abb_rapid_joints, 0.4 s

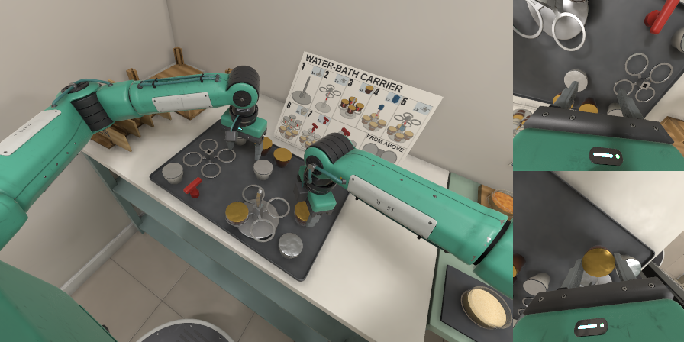R joints 103 28 -107 102 -82 77 -62, 567 -89 86, 1 -1 -100, -73 -69 0, 58. L joints 81 33 -74 95 81 -100 66, 627 145 115, 5 0 -100, -12 99 0, 76. Torso joints 621. Base. Camera 216 -126 628, 55 30 -77, 54 -84 6
T_ROB_R: MoveAbsJ [103.1,28.2,-107.3,102.0,-81.7,77.1,-62.2], vmax, fine, tool0;
T_ROB_R: g_MoveTo 58.2;
T_ROB_L: MoveAbsJ [81.2,32.7,-74.1,94.5,80.6,-100.2,66.3], vmax, fine, tool0;
T_ROB_L: g_MoveTo 76.2;
Set_torso [621.1];
Set_base [0.0,0.0,0.0];

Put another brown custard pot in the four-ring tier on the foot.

T_ROB_R: MoveAbsJ [104.1,19.7,-104.5,98.8,-78.9,78.8,-57.8], vmax, fine, tool0;
T_ROB_R: g_MoveTo 53.6;
T_ROB_L: MoveAbsJ [82.4,22.5,-74.2,67.5,77.9,-99.1,80.9], vmax, fine, tool0;
Set_base [0.0,0.1,0.0];
